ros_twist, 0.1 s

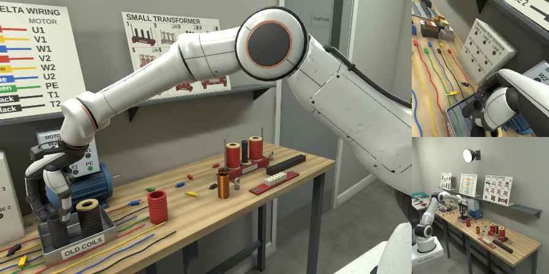R 649 536 946, -2 2 -100, 79 61 0, 37, tips 22 36 177, 35 94 179, 9 94 178, -14 61 80, -31 59 72. Camera -58 477 1300, 84 -47 -27, -49 -87 -4

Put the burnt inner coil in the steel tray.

twist: {linear: {x: -0.006, y: -0.120, z: 0.151}, angular: {x: 0.00, y: -0.01, z: -0.05}}
gripper: {position: 0.052}
thumb: {thumb_x: -0.005, thumb_y: -0.053, thumb_z: -0.005}
index: {index_x: -0.005, index_y: 0.057, index_z: -0.005}
middle: {middle_x: 0.000, middle_y: 0.054, middle_z: 0.000}
ring: {ring_x: 0.001, ring_y: -0.022, ring_z: 0.027}
little: {little_x: -0.003, little_y: -0.010, little_z: 0.020}
